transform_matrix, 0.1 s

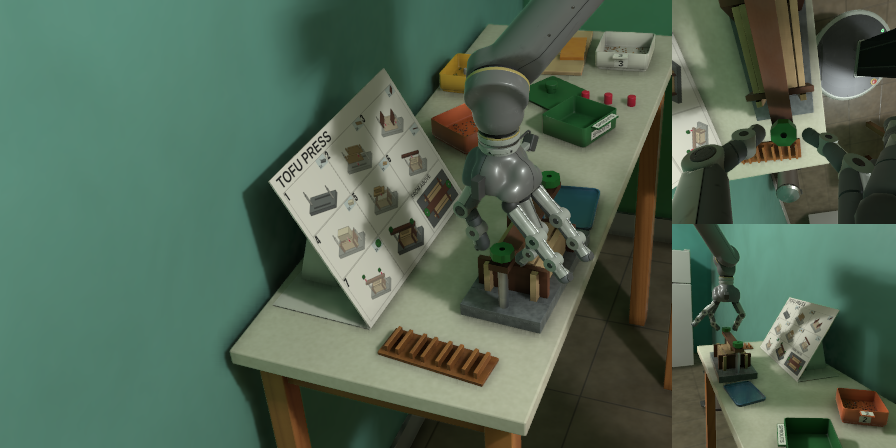R 500 111 146, 0 0 -100, -99 14 0, 49, tips 0 -37 176, 30 124 157, 0 35 178, -30 125 157. Base. Camera -20 1197 1015, 51 -66 -55, -83 -54 -12
matrix: -0.144 -0.990 -0.002 0.500 -0.990 0.144 0.005 0.111 -0.004 0.002 -1.000 0.146; gripper: 0.049; thumb: 0.000 -0.037 0.176; index: 0.030 0.124 0.157; middle: 0.000 0.035 0.178; ring: -0.030 0.125 0.157
base: 0.000 0.000 0.000

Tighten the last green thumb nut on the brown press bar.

matrix: -0.148 -0.989 -0.002 0.501 -0.989 0.148 0.005 0.110 -0.005 0.002 -1.000 0.146; gripper: 0.050
